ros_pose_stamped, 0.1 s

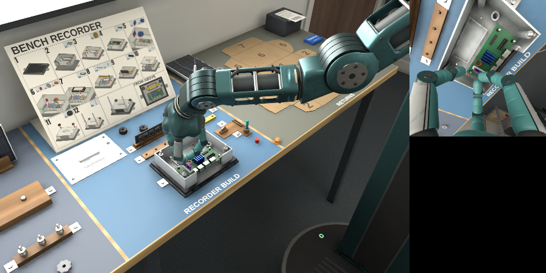R 424 -424 866, 0 0 -100, 0 100 0, 20, tips 0 -35 149, 9 5 149, -9 5 148. Base. Camera 846 68 1486, -54 -54 -65, -71 70 1
pose: {position: {x: 0.4235, y: -0.4243, z: 0.8661}, orientation: {x: -0.002, y: -1.000, z: 0.000, w: 0.002}}
gripper: {position: 0.0203}
thumb: {thumb_x: 0.0000, thumb_y: -0.0349, thumb_z: 0.1492}
index: {index_x: 0.0089, index_y: 0.0052, index_z: 0.1490}
middle: {middle_x: -0.0088, middle_y: 0.0051, middle_z: 0.1484}
base: {forward: 0.0000, left: 0.0000, turn_left: 0.000}

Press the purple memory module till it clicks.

pose: {position: {x: 0.4235, y: -0.4241, z: 0.8657}, orientation: {x: -0.001, y: -1.000, z: 0.000, w: 0.002}}
gripper: {position: 0.0283}
thumb: {thumb_x: 0.0000, thumb_y: -0.0402, thumb_z: 0.1521}
index: {index_x: 0.0119, index_y: 0.0066, index_z: 0.1525}
middle: {middle_x: -0.0112, middle_y: 0.0067, middle_z: 0.1522}
base: {forward: 0.0001, left: 0.0000, turn_left: 0.000}
